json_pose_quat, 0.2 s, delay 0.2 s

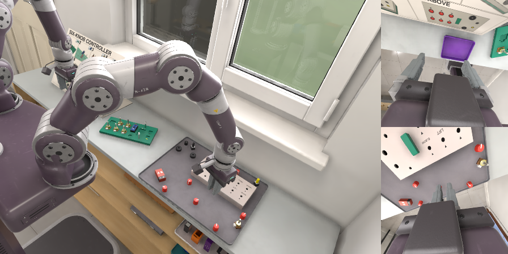R 379 -457 833, 0 1 -100, -27 -96 -1, 14. L 354 299 861, 0 0 -100, 0 -100 0, 94. Base. Camera -137 -637 1507, 67 40 -63, 60 -79 13
{"right": {"position": [0.379, -0.457, 0.833], "rotation": [0.006, -0.991, 0.136, 0.000], "gripper": 0.014}, "left": {"position": [0.354, 0.299, 0.861], "rotation": [0.002, -1.000, 0.000, 0.001], "gripper": 0.094}, "base": [0.000, 0.000, 0.000]}

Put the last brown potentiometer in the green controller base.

{"right": {"position": [0.376, -0.566, 0.824], "rotation": [0.000, -0.967, 0.255, 0.000]}, "left": {"position": [0.354, 0.298, 0.861]}}
